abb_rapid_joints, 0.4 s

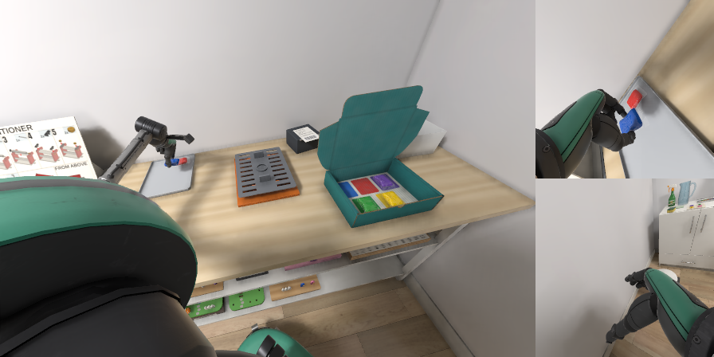R joints -10 10 1 143 131 104 -59, 354 -407 100, 65 -40 -64, -53 -85 -1, 96, tips 15 -12 123, 21 106 124, 4 106 125, -13 107 122, -28 104 102. L joints -14 58 43 86 29 -73 15, 334 755 69, -24 25 -94, -70 -72 -1, 16, tips 15 -24 124, 16 -67 125, 7 -43 67, -10 -41 60, -21 -40 54. Torso joints 235. Base. Head 38 36. Camera 128 53 472, 55 49 -67, 61 -79 -8
T_ROB_R: MoveAbsJ [-9.7,10.3,1.3,143.3,131.1,103.9,-59.5], vmax, fine, tool0;
T_ROB_R: g_MoveTo 96.0;
T_ROB_R: Set_thumb [14.9,-12.0,123.1];
T_ROB_R: Set_index [21.1,105.6,124.2];
T_ROB_R: Set_middle [3.9,106.3,125.3];
T_ROB_R: Set_ring [-12.6,106.7,121.6];
T_ROB_R: Set_little [-28.1,104.4,102.2];
T_ROB_L: MoveAbsJ [-14.5,58.1,43.0,86.1,29.1,-73.0,14.6], vmax, fine, tool0;
T_ROB_L: g_MoveTo 16.0;
T_ROB_L: Set_thumb [15.1,-24.0,124.4];
T_ROB_L: Set_index [15.5,-66.6,125.1];
T_ROB_L: Set_middle [6.8,-43.4,67.3];
T_ROB_L: Set_ring [-9.7,-41.1,59.9];
T_ROB_L: Set_little [-21.2,-40.0,54.1];
Set_torso [234.7];
Set_base [0.0,0.0,0.0];
Set_head [37.6,36.0];

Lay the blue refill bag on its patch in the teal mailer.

T_ROB_R: MoveAbsJ [-9.6,10.3,1.4,143.4,131.1,103.9,-59.6], vmax, fine, tool0;
T_ROB_L: MoveAbsJ [-14.3,56.3,38.9,103.8,25.8,-86.6,27.8], vmax, fine, tool0;
T_ROB_L: g_MoveTo 12.6;
T_ROB_L: Set_thumb [15.1,-26.3,124.3];
T_ROB_L: Set_index [15.5,-64.6,125.0];
T_ROB_L: Set_middle [6.3,-43.3,70.8];
T_ROB_L: Set_ring [-9.7,-40.6,62.4];
T_ROB_L: Set_little [-21.3,-39.2,57.2];
Set_head [37.5,36.1];
